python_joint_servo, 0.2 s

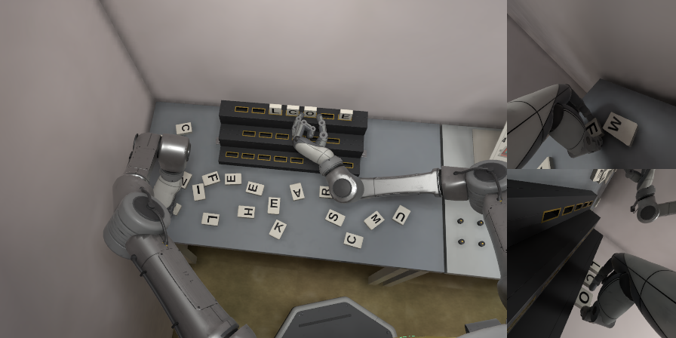R joints 54 31 -89 88 -46 -59 31, 725 -18 1003, 95 -31 -2, 31 95 2, 19, tips 15 26 134, 16 75 135, 7 49 68, -11 47 60. L joints 79 47 -126 51 -68 82 -25, 603 441 866, -1 1 -100, 79 -61 -1, 17, tips 15 -27 134, 16 -74 136, 7 -47 80, -11 -44 71. Torso joints 813. Base. Camera 198 185 2088, 35 -1 -94, -19 -98 -6
right.servo_j([0.951, 0.548, -1.545, 1.528, -0.805, -1.032, 0.544])
right.gripper.move(0.019)
right.move_thumb(0.015, 0.026, 0.134)
right.move_index(0.016, 0.075, 0.135)
right.move_middle(0.007, 0.049, 0.068)
right.move_ring(-0.011, 0.047, 0.060)
left.servo_j([1.384, 0.812, -2.192, 0.893, -1.181, 1.435, -0.435])
left.gripper.move(0.017)
left.move_thumb(0.015, -0.027, 0.134)
left.move_index(0.016, -0.074, 0.136)
left.move_middle(0.007, -0.047, 0.080)
left.move_ring(-0.011, -0.044, 0.071)
torso.move(0.813)
base.move(0.000, 0.000, 0.000)

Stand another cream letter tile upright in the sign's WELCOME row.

right.servo_j([0.998, 0.662, -1.599, 1.660, -0.779, -0.895, 0.525])
right.move_thumb(0.015, 0.027, 0.134)
right.move_middle(0.007, 0.048, 0.071)
right.move_ring(-0.011, 0.046, 0.063)
left.servo_j([1.385, 0.814, -2.191, 0.899, -1.182, 1.432, -0.431])
left.gripper.move(0.001)
left.move_thumb(0.016, -0.047, 0.129)
left.move_index(0.019, -0.055, 0.130)
left.move_middle(0.007, -0.047, 0.077)
left.move_ring(-0.011, -0.043, 0.068)
